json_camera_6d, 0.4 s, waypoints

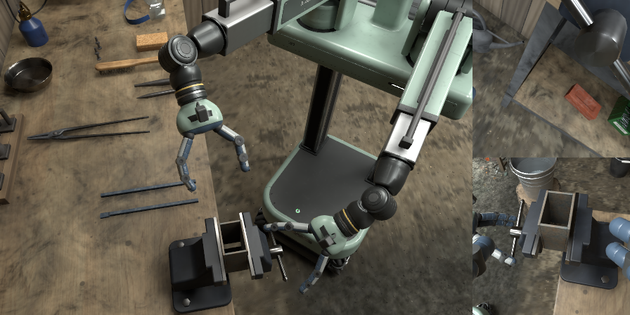R -37 33 763, 31 95 5, -92 32 -22, 96, tips 0 -57 145, 12 56 147, -12 56 147. L 121 238 909, -77 57 30, -54 -82 17, 126, tips 0 86 140, 12 -74 147, -12 -74 147. Camera 1777, -1 -59 -80
{"right": {"position": [-0.037, 0.033, 0.763], "rotation": [0.223, -0.022, -0.975, -0.924, 0.315, -0.219], "gripper": 0.096, "thumb": [0.000, -0.057, 0.145], "index": [0.012, 0.056, 0.147], "middle": [-0.012, 0.056, 0.147]}, "left": {"position": [0.121, 0.238, 0.909], "rotation": [-0.343, 0.031, -0.939, -0.544, -0.821, 0.171], "gripper": 0.126, "thumb": [0.000, 0.086, 0.140], "index": [0.012, -0.074, 0.147], "middle": [-0.012, -0.074, 0.147]}}

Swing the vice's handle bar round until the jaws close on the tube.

{"right": {"position": [-0.038, 0.032, 0.763], "rotation": [0.223, -0.022, -0.975, -0.923, 0.315, -0.219], "gripper": 0.096, "thumb": [0.000, -0.058, 0.145], "index": [0.012, 0.056, 0.147], "middle": [-0.012, 0.055, 0.147]}, "left": {"position": [0.124, 0.260, 0.920], "rotation": [-0.353, 0.023, -0.935, -0.544, -0.818, 0.186], "gripper": 0.126, "thumb": [0.000, 0.076, 0.145], "index": [0.012, -0.074, 0.147], "middle": [-0.012, -0.074, 0.147]}}
